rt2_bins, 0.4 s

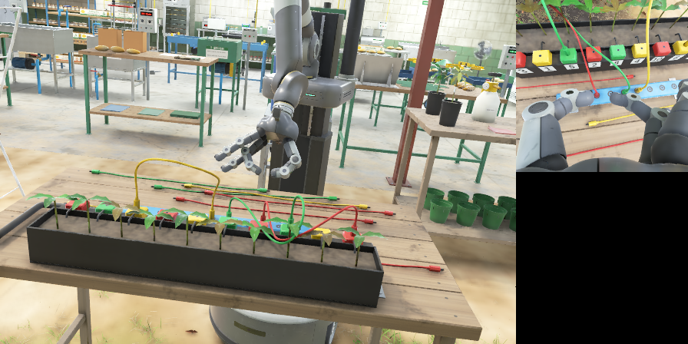R 632 138 175, 65 8 -76, 16 -99 3, 24, tips 0 -25 157, 30 125 157, 0 23 160, -30 119 162. Base. Camera 1640 534 572, -87 -36 -34, -41 91 9

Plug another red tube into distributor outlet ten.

0 118 85 125 118 173 162 214 128 128 128 128 128 128 128 128 128 128 129 127 128 128 128
